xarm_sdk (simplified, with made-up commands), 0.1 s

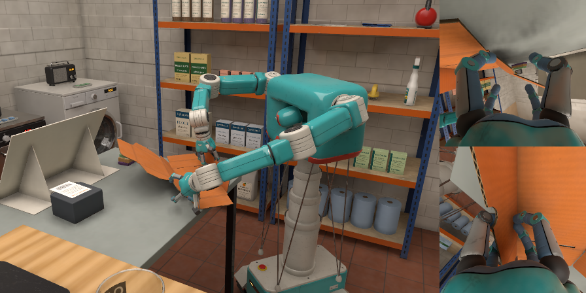R 456 -61 828, -21 2 -98, 62 -77 -15, 10, tips 0 -13 121, 9 0 120, 0 10 120, -12 0 121. L 648 161 854, 16 -82 -54, 77 45 -46, 73, tips 0 43 123, 43 0 123, 0 -43 123, -43 0 123. Base. Camera 976 1266 1424, -37 -87 -34, -92 39 2
right.set_servo_cartesian([455.5, -61.2, 827.7, -171.0, 8.7, 40.1])
right.set_gripper_position(65)
right.move_thumb(0.0, -12.8, 120.5)
right.move_index(9.5, 0.0, 119.6)
right.move_middle(0.0, 10.3, 119.8)
right.move_ring(-11.9, 0.0, 120.5)
left.set_servo_cartesian([648.4, 161.1, 854.0, -139.9, 44.8, 151.0])
left.set_gripper_position(489)
left.move_thumb(0.0, 42.7, 123.4)
left.move_index(42.8, 0.0, 123.0)
left.move_middle(0.0, -43.2, 123.1)
left.move_ring(-42.9, 0.0, 123.2)
base.move(0.0, 0.0, 0.0)

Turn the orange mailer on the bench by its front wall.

right.set_servo_cartesian([454.8, -62.9, 810.2, -170.8, 9.4, 40.4])
right.set_gripper_position(40)
right.move_thumb(0.0, -10.1, 119.1)
right.move_index(8.1, 0.0, 118.9)
right.move_middle(0.0, 8.7, 119.2)
right.move_ring(-9.9, 0.0, 119.5)
left.set_servo_cartesian([647.1, 136.8, 853.3, -138.8, 43.9, 151.2])
left.set_gripper_position(492)
left.move_thumb(0.0, 42.4, 123.2)
left.move_index(42.9, 0.0, 123.0)
left.move_middle(0.0, -43.6, 123.1)
left.move_ring(-43.7, 0.0, 123.0)
